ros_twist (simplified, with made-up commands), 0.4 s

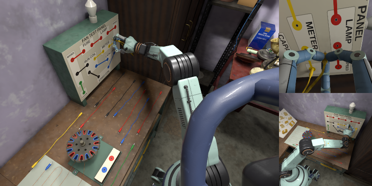R 637 -440 333, 100 0 -2, 1 -61 79, 6, tips 0 -11 132, 8 5 132, -10 6 132. Base. Camera 141 236 852, 26 -58 -77, -88 -46 5

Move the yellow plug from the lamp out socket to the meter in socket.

twist: {linear: {x: 0.002, y: 0.001, z: -0.100}, angular: {x: -1.12, y: -0.01, z: 0.02}}
gripper: {position: 0.007}
thumb: {thumb_x: 0.000, thumb_y: 0.012, thumb_z: -0.012}
index: {index_x: -0.013, index_y: -0.010, index_z: -0.022}
middle: {middle_x: 0.015, middle_y: -0.008, middle_z: -0.022}
cmd_vel: {linear: {x: 0.000, y: 0.000}, angular: {z: 0.000}}
